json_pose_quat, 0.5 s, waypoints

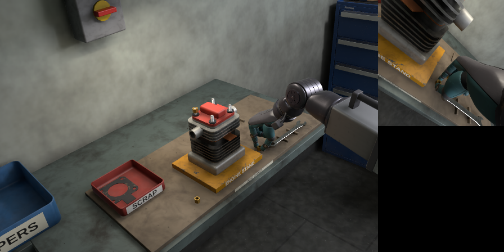R 730 84 27, 3 0 -100, 97 25 3, 0, tips 16 41 121, 16 64 123, 6 34 80, -8 29 69, -17 30 60. Base. Camera 30 644 658, 77 -37 -52, -49 -86 -11
{"arm": {"position": [0.730, 0.084, 0.027], "rotation": [0.011, 0.611, 0.792, 0.012], "gripper": 0.000, "thumb": [0.016, 0.041, 0.121], "index": [0.016, 0.064, 0.123], "middle": [0.006, 0.034, 0.080], "ring": [-0.008, 0.029, 0.069], "little": [-0.017, 0.030, 0.060]}, "base": [0.000, 0.000, 0.000]}

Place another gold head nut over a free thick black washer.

{"arm": {"position": [0.731, 0.086, 0.074], "thumb": [0.016, 0.049, 0.118], "index": [0.017, 0.058, 0.121], "middle": [0.007, 0.033, 0.073], "ring": [-0.008, 0.028, 0.064], "little": [-0.017, 0.031, 0.057]}}
